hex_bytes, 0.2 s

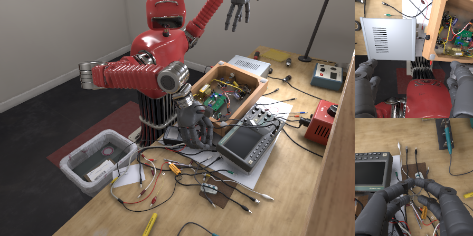R 77 525 498, 39 89 -23, -63 8 -77, 0, tips 19 -5 146, 18 8 146, -18 14 146, -18 -16 146. L 278 346 1104, 0 100 0, -58 0 -81, 126, tips 18 74 147, 18 -74 147, -18 -74 147, -18 74 147. Camera 1535, -1 64 77, 100 1 0

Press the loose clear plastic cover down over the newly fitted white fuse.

73359E6C98447ED87CFFF800800800800800800800800800800800800800800800800800800000800800800800800800800800800800800800
